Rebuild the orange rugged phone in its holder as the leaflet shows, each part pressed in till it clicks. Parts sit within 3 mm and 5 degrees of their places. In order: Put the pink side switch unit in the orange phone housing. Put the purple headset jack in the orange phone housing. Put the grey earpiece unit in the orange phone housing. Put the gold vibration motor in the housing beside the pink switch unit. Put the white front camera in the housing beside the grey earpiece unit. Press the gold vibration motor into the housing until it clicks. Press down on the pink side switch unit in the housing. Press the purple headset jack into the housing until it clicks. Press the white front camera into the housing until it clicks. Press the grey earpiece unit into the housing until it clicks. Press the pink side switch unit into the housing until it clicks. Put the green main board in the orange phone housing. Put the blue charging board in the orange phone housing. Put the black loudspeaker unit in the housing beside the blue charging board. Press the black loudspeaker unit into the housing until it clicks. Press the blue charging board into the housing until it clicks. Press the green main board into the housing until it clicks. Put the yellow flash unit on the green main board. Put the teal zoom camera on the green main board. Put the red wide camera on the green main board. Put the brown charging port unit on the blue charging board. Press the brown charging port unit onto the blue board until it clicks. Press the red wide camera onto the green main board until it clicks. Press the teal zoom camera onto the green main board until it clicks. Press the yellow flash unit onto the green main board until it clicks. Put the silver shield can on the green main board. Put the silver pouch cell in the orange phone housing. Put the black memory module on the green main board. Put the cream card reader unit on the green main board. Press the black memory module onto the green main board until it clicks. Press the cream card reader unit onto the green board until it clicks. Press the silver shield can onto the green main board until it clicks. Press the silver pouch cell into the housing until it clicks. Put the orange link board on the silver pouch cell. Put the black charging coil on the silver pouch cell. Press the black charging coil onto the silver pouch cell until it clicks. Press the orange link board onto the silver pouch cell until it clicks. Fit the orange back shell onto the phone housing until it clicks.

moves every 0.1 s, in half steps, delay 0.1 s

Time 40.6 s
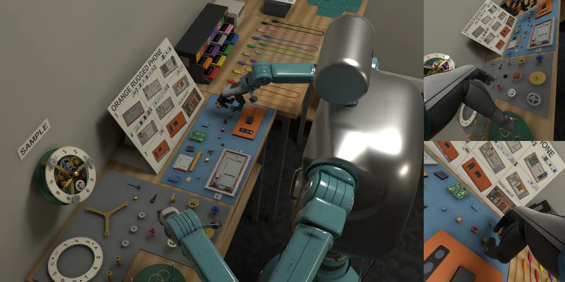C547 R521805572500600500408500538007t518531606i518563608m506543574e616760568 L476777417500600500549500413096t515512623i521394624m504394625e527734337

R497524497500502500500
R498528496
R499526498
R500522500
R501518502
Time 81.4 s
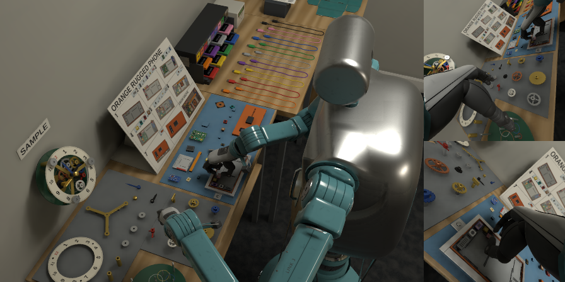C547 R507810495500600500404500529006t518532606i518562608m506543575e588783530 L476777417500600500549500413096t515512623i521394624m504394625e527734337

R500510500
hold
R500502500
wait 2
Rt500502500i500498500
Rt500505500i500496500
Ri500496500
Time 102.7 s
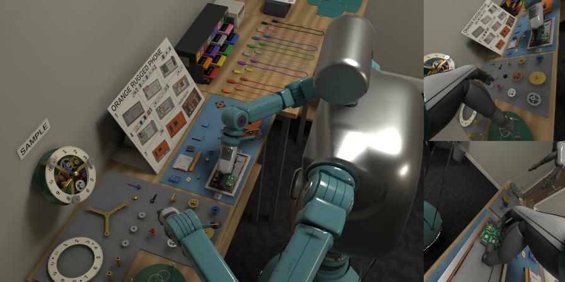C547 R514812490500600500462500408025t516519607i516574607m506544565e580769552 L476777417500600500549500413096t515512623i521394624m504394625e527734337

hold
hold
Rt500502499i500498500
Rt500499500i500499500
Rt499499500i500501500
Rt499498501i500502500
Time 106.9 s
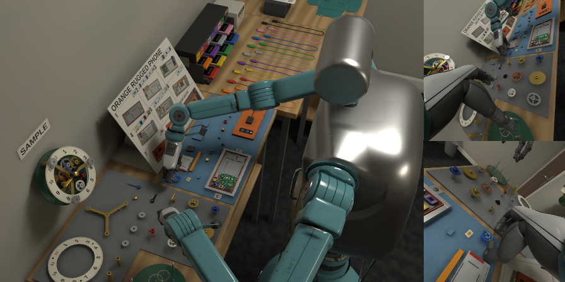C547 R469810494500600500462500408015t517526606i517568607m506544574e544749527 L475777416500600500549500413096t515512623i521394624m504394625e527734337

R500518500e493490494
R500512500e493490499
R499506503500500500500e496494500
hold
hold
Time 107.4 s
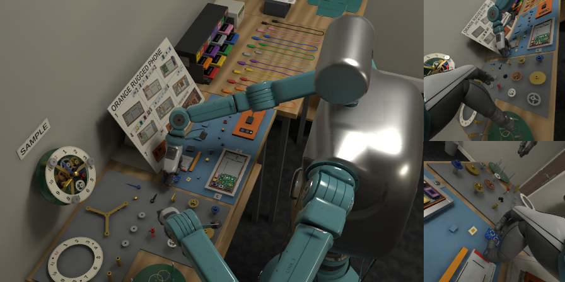C547 R469815495500600500462500408015t517526606i517568607m506544574e543748525 L476777417500600500549500413096t515512623i521394624m504394625e527734337

hold
Rt501504500i501495500
hold
Ri500495500
Rt500502500i500495500
Rt500499500i500499500
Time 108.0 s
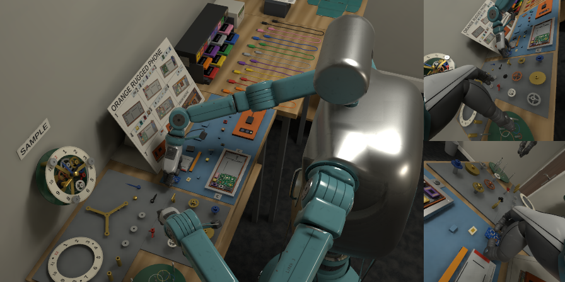C547 R469814494500600500462500408010t517529606i518564608m506544574e543748525 L476777417500600500549500413096t515512623i521394624m504394625e527734337

Rt500501499i501497498m500500497
Rt500502499
Rt500504499i500496499m500500497
Rm500500497
Rm500500497
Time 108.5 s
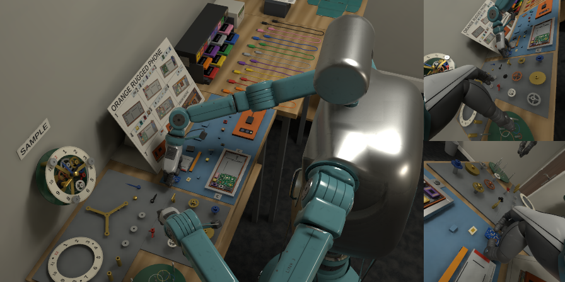C547 R469814495500600500462500408010t517529607i518564608m506544571e543748525 L476777417500600500549500413096t515512623i521394624m504394625e527734337

Rm500500497
R500498500
R500492500m500500497
R506484504
R516476508
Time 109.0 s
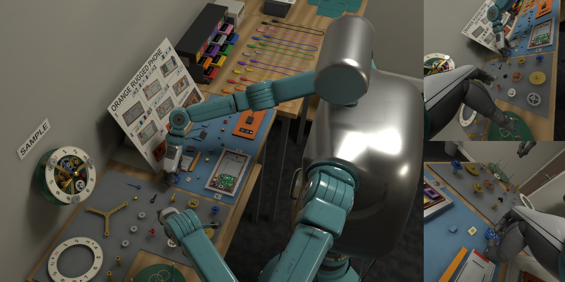C547 R469814494500600500462500408010t517529607i518563608m506544567e543748526 L475777417500600500549500413096t515512623i521394624m504394625e527734337

R534474514e531518565
R551474524
R569480532
R582490537
R588498542
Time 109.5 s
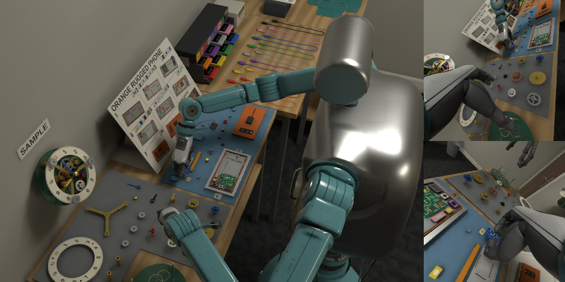C547 R482807501500600501462500408010t517529607i518564608m506544565e558755548 L475777417500600500549500413096t515512623i521394624m504394625e527734337

R591500543
R591498543
R591500543499498498500
R582500537
R569500532
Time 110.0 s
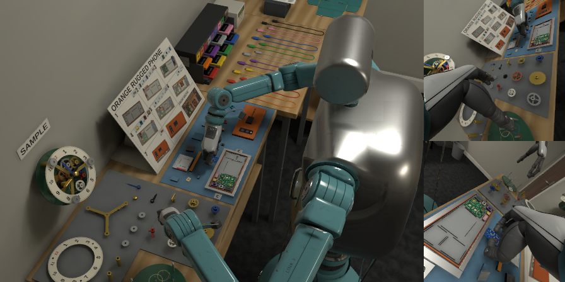C547 R504807511500600500462500408010t517529607i518564608m506544565e576757562 L476777417500600500549500413096t515512623i521394624m504394625e527734337

R554500525
R538502519
R524504512
R514506507
R508504503
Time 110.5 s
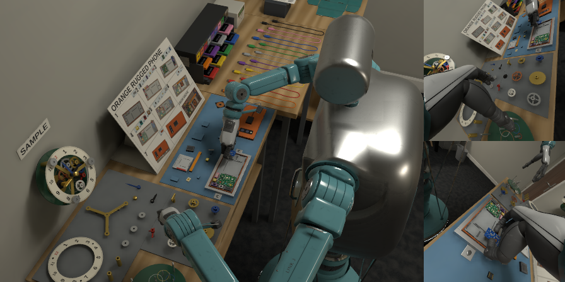C547 R518807517500600500462500407010t517529607i518564608m506544565e589756570 L476777417500600500549500413096t515512623i521394624m504394625e527734337

hold
hold
hold
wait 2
R498510501500502500500
R497520499500504500500
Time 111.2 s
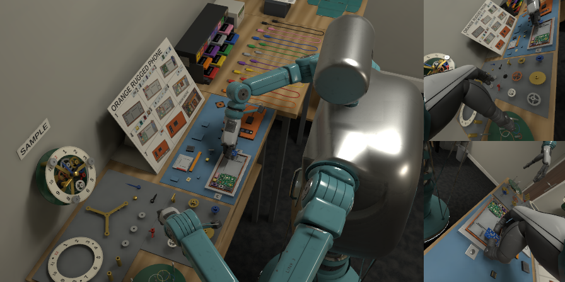C547 R519808518500600500462500407010t517529607i518564608m506544565e590756570 L476777417500600500549500413096t515512623i521394624m504394625e527734337

R499522498
R500516500
R500510500
R500506500
hold
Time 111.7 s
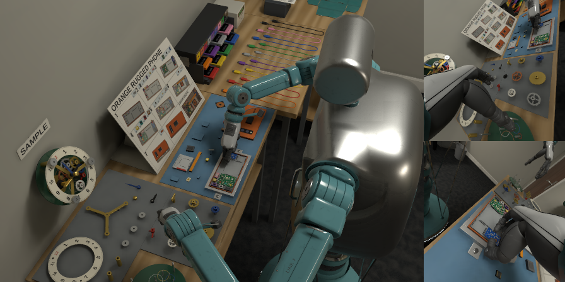C547 R519812518500600500461500408010t517529606i517564609m506544565e590757569 L476777417500600500549500413096t515512623i521394624m504394625e527734337

hold
R500500500
hold
hold
hold
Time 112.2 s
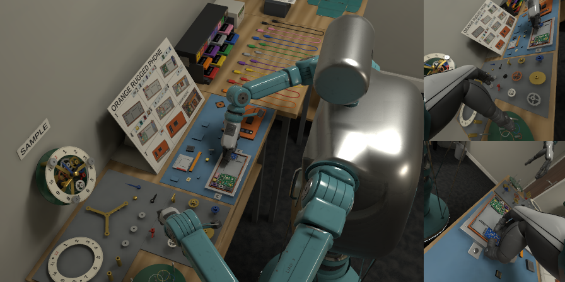C547 R519812518500600500461500408009t517529606i517564609m506544565e590757569 L476777417500600500549500413096t515512623i521394624m504394625e527734337

R500500500
Rt499502499i501495497m500501499
hold
hold
Ri501496498
Rt500501500i500499500
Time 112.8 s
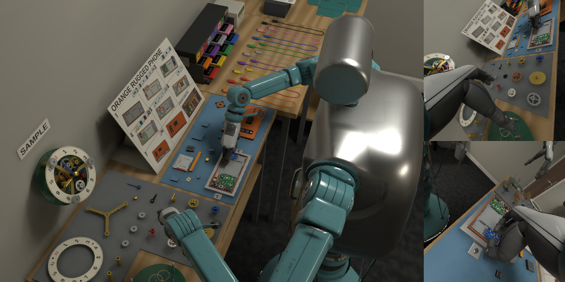C547 R519812518500600500461500408010t517529607i518564608m506545564e590757569 L476777417500600500549500413096t515512623i521394624m504394625e527734337

Rt500499500i500501500
Rt500498500i500502500
Rt500497500i500503500
Rt500497500
Rt499496500i499503500
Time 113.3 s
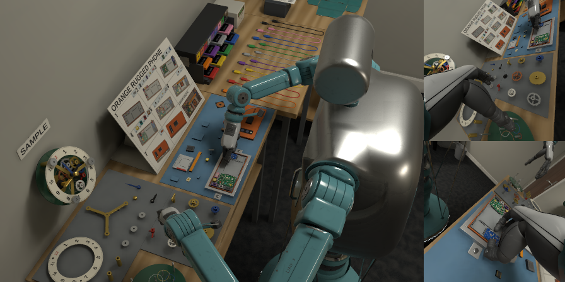C547 R519812518500600500461500408013t517527606i518566608m506545564e590757569 L476777417500600500549500413096t515512623i521394624m504394625e527734337

hold
Rt500498500
Rt501501500i500501500m500499503
Rm500499505
Ri500500499m500499507
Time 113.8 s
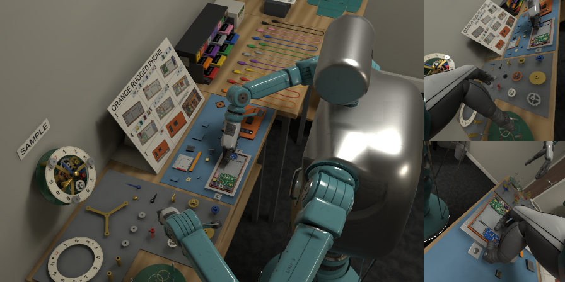C547 R519812518500600500461500408017t517524606i517569608m506544566e590757569 L476777417500600500549500413096t515512623i521394624m504394625e527734337

Rm500500506
Rt500498500i500502500
R500496500i500502500m500500502
R500490500500502500500
R496480502500510500500m500500501
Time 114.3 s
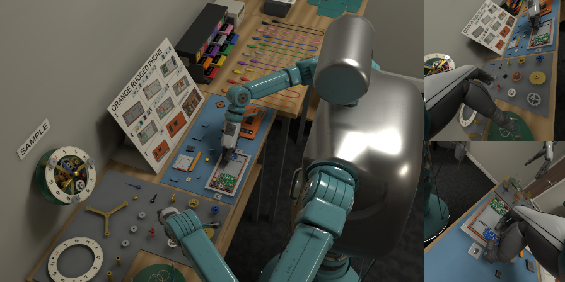C547 R519811518500600500461500408019t517523606i517570608m506543573e590757569 L476777417500600500549500413096t515512623i521394624m504394625e527734337

R489476505500518500500
R481482506500526500500
R474488506500532500500
R469494508500534500500
R466498512500536500500
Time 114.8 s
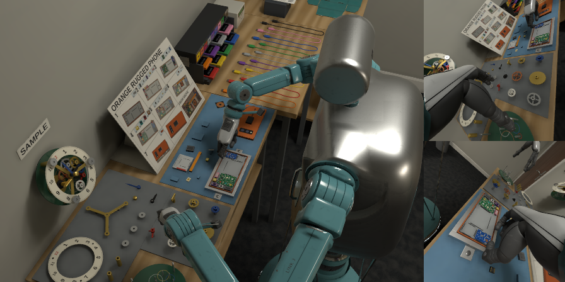C547 R515807519501600500444500417019t517523606i517571608m506544574e591756570 L476777417500600500549500413096t515512623i521394624m504394625e527734337

R464500513501536502500
R464500513501536502500
R461500512500536500500
R461500512500536500500
R461500512501536502500
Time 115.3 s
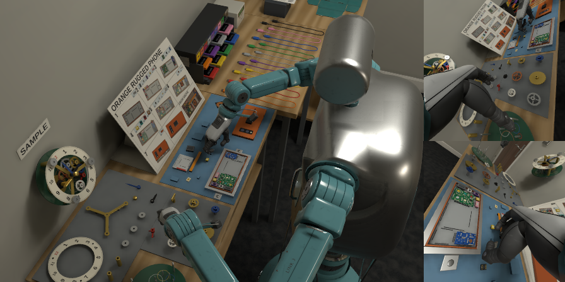C547 R505807522501600500420500440019t517523606i517571608m506544574e588759567 L476777417500600500549500413096t515512623i521394624m504394625e527734337

R464502513501534502500
R464500513500534500500
R464500513500536500500
R461500512500536500500
R463500511500536500500
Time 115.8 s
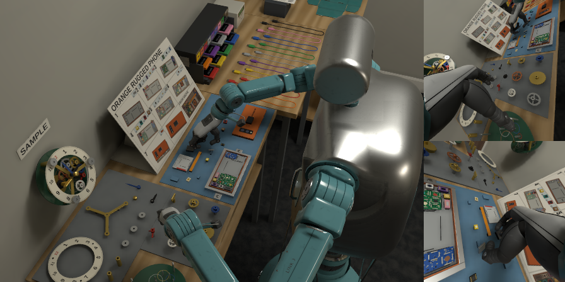C547 R495807526500600500405500470019t517523606i517571608m506544574e584762562 L476777417500600500549500413096t515512623i521394624m504394625e527734337

R463498511501536502500
R464500513501536502500
R468500511500534500500
R475500508502534499500
R483500505503530501500
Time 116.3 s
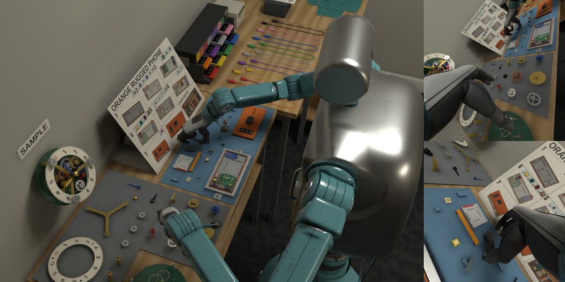C547 R485807529501600499400501506019t517523606i517571608m506544574e576766554 L476777417500600500549500413096t515512623i521394624m504394625e527734337

R488500503501524502500
R493500503500514500500
R494500502500506500500
R497500499500502500500
hold
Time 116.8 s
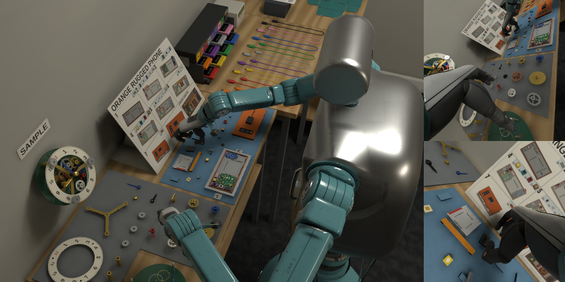C547 R482807530500600500402500521019t517523606i517571608m506544574e574767551 L475777417500600500549500413096t515512623i521394624m504394625e527734337

R500500500
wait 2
R500502500
R501512497500498500500
R500522496500496500500
R500526496
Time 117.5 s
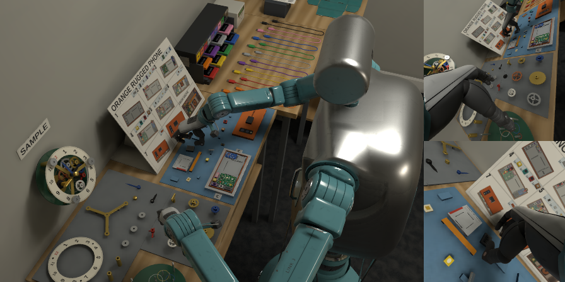C547 R482809529500600500402500521019t517523606i517571608m506544574e574767550 L476777417500600500549500413096t515512623i521394624m504394625e527734337

R499526498
R500524500
R501518502
R500512500
hold
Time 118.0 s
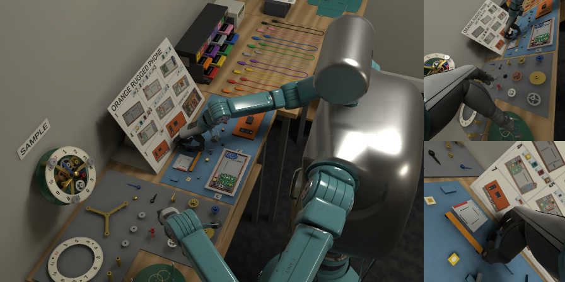C547 R482814529500600500402500520019t517523606i517571608m506544574e575768549 L476777417500600500549500413096t515512623i521394624m504394625e527734337

R500504500
hold
R500500500
hold
Rt500503500i500497500
Rt500505500i500495500
hold
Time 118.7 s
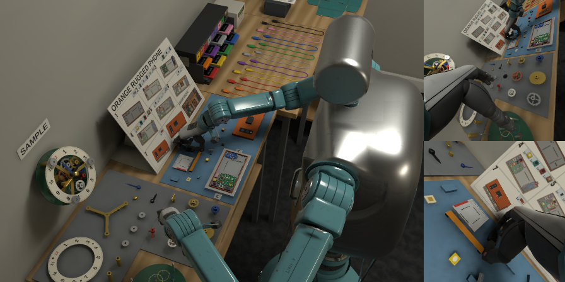C547 R482815529500600500402500520018t517523607i517570608m506544574e575769549 L476777417500600500549500413096t515512623i521394624m504394625e527734337

Rt500503500i500495500
Rt500501500i501495500
Rt500499499i500498499
Rt500501498i501497498m500500497
Ri500498498
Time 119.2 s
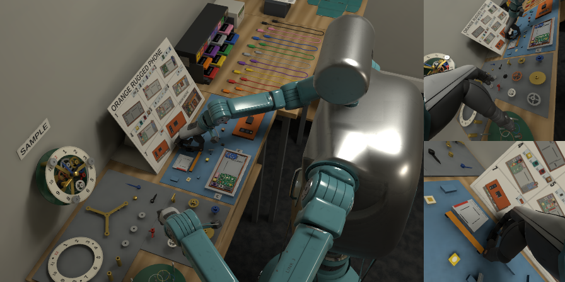C547 R482815529500600500402500520013t517526607i518565608m506544574e575769549 L476777417500600500549500413096t515512623i521394624m504394625e527734337

Rt500504499i500496499m500500497
Rm500500497
Rm500500497
Rm500500497
hold
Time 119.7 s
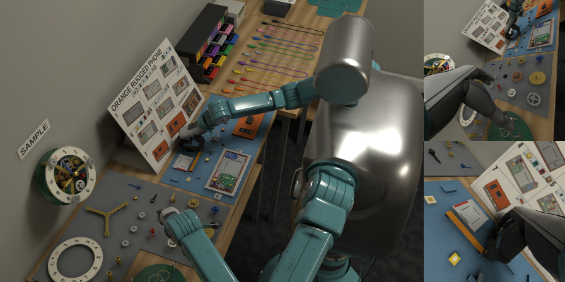C547 R482815529500600500402500520013t517527607i517565608m506544569e575769549 L476777417500600500549500413096t515512623i521394624m504394625e527734337

R500500500m500500497
R500494500
R500488500
R500480500
R502474499
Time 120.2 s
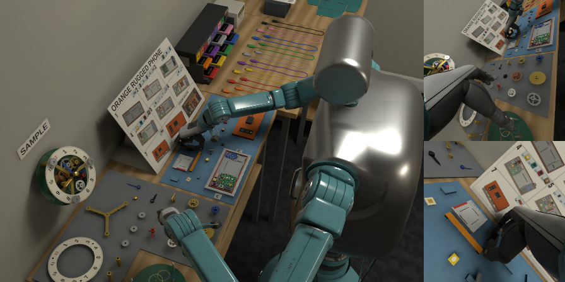C547 R482813529500600500402500520013t517527607i517565608m506544565e575768549 L476777417500600500549500413096t515512623i521394624m504394625e527734337

R511468495500502500500e503492514
R527468491500504500500
R550478484500506500500
R569490478502510499500
R586496471500510500500
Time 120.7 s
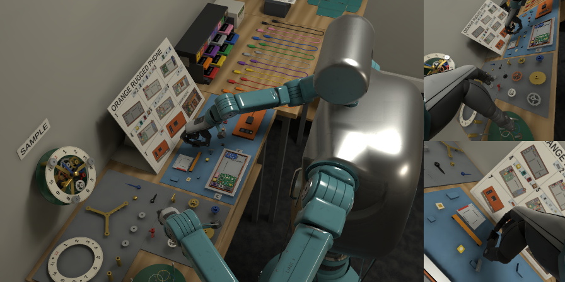C547 R492806526500600500403500524013t517527607i517565608m506544565e581769552 L476777417500600500549500413096t515512623i521394624m504394625e527734337

R597500467499510498500
R603502466499510498500
R601502467500510500500e564514504
R589500470500510500500e553510502
R572502475501508497500
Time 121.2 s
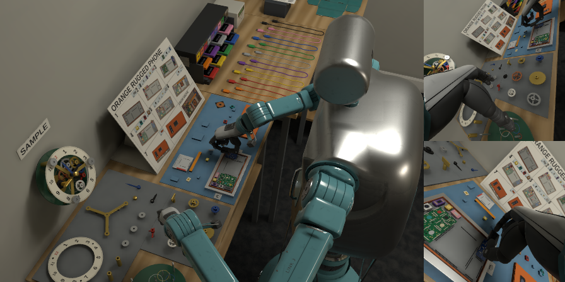C547 R516806518499600500405499533013t517527607i517565608m506544565e596773553 L476777417500600500549500413096t515512623i521394624m504394625e527734337

R553504482501508497500
R537504489499506498500
R523506493499504498500
R513506495
hold
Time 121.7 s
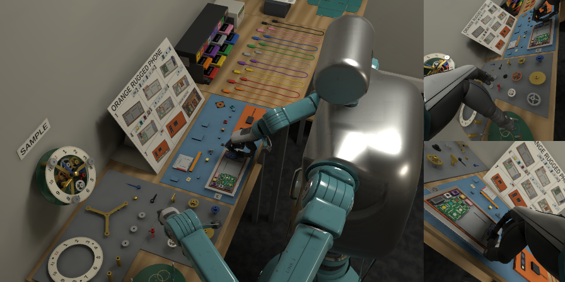C547 R528807514500600500407500538013t517527607i517565608m506544565e604776552 L476777417500600500549500413096t515512623i521394624m504394625e527734337

hold
hold
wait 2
R500510500
R501518502501502502500
R501518502
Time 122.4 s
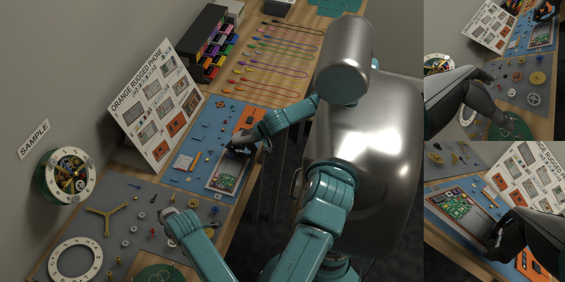C547 R528809514500600500408500538013t517527607i517565608m506544565e605776552 L475777417500600500549500413096t515512623i521394624m504394625e527734337

R500514500
R500510500
R500506500
hold
R500502500
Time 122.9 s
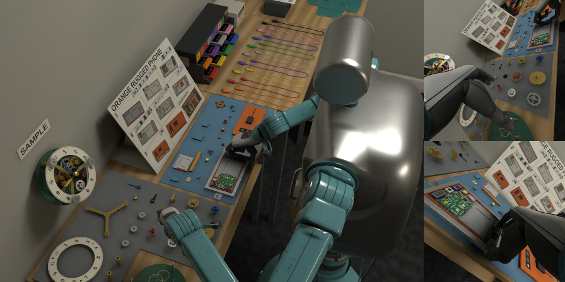C547 R528811514500600500408500539013t517527607i517565608m506544565e606776551 L476777417500600500549500413096t515512623i521394624m504394625e527734337

hold
R500500500
Rt500502499i500496498m500501499
Rt500501500i500499500m500501500
Rt500499500i500501500m500499500
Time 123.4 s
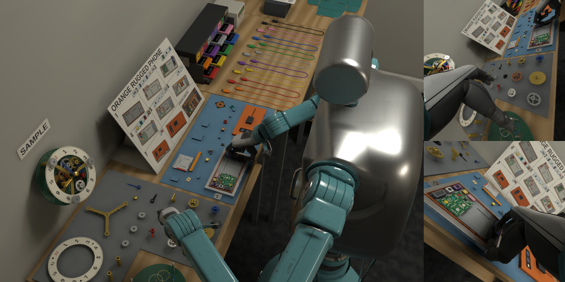C547 R528811514500600500408500539013t517527607i517565608m506544565e606776551 L476777417500600500549500413096t515512623i521394624m504394625e527734337

Rt500498500i500502500m500499501
Rt500497500i500503500
Rt499496500i499505500m500500503
Rt500498499m500500506
Ri500502499m500500506
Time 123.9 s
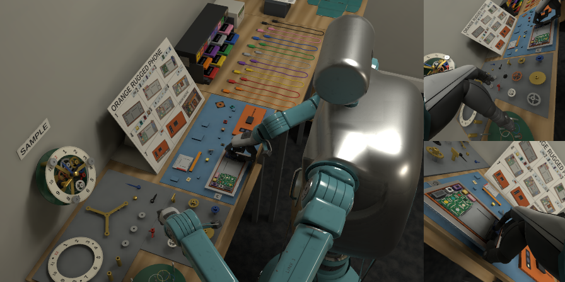C547 R528811514500600500408500539018t517523607i517570608m506543567e606776551 L476777417500600500549500413096t515512623i521394624m504394625e527734337

Rm500500505
hold
Rm500500502
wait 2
R500494500
R500486500500498500500
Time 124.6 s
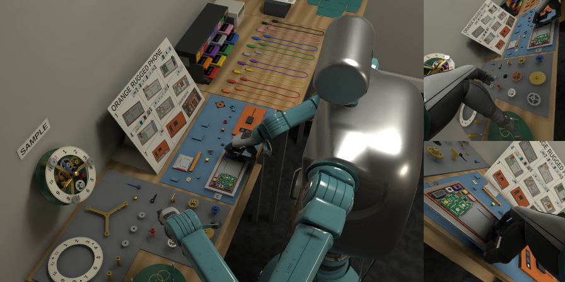C547 R528811514500600500408500539019t517523606i517571608m506543574e606776551 L476777417500600500549500413096t515512623i521394624m504394625e527734337

R500478500500492500500
R499474503500484500500
R500470504500474500500
R500470504500466500500
R498480505500462500500
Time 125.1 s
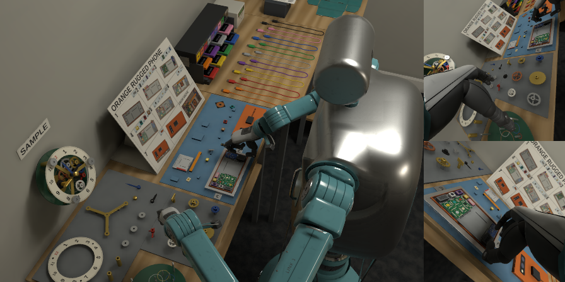C547 R527805515499600500403499524019t517523606i517571608m506543574e605772558 L476777417500600500549500413096t515512623i521394624m504394625e527734337

R498492505499464498500
R497498508500464500500
R497500508498464501500
R498500505498464501500e502462536
R497500503500464500500
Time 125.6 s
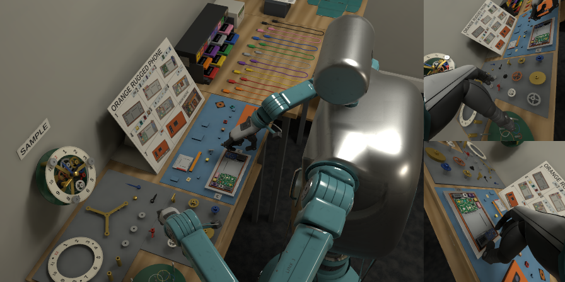C547 R527803516500600500400500490019t517523606i517571608m506543574e606763567 L476777417500600500549500413096t515512623i521394624m504394625e527734337

R499500503500468500500
R499500503500474500500
R501500502500484500500
R501500502499492498500
R500502500
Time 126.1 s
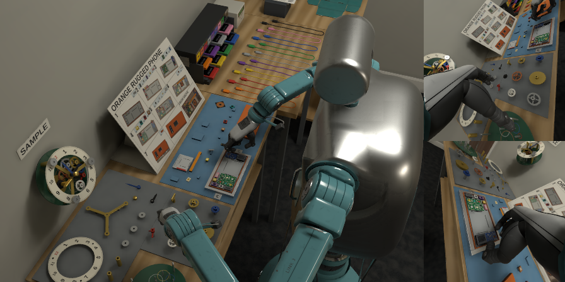C547 R526803517499600500405499468019t517523606i517571608m506543574e606758571 L476777417500600500549500413096t515512623i521394624m504394625e527734337

R500502500500500500500
R500500500
hold
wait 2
Rt504502502i499503502m500500501
Rt526515503i499518508m499499515
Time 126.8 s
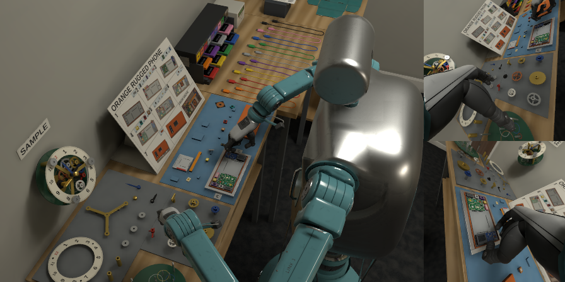C547 R526803517500600500406500467019t517523606i517571608m506543574e606758571 L476777417500600500549500413096t515512623i521394624m504394625e527734337

Rt544534496i501546505m497528545
Rt543551482i504560491m497581544
Rt521558470i508546485m499601513
Rt494550470i508522488m501574485
Rt488529481i506508493
